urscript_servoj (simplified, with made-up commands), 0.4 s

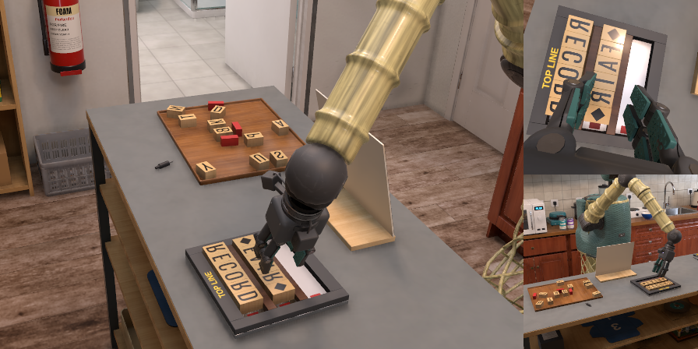R joints 135 -9 12 91 -30 -58 -46, 785 -130 83, -7 -42 -90, -98 18 0, 50. Torso joints 586. Base. Camera 1303 589 752, -47 -72 -51, -85 53 4
servoj([2.3479, -0.1569, 0.2009, 1.5820, -0.5160, -1.0146, -0.8034])
rq_move(140)
set_torso([0.586])
set_base([0.000, 0.000, 0.0000])

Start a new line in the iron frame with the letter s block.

servoj([2.4108, -0.0856, 0.0994, 1.7109, -0.4156, -1.0120, -0.6400])
rq_move(137)
set_base([0.000, 0.000, 0.0003])
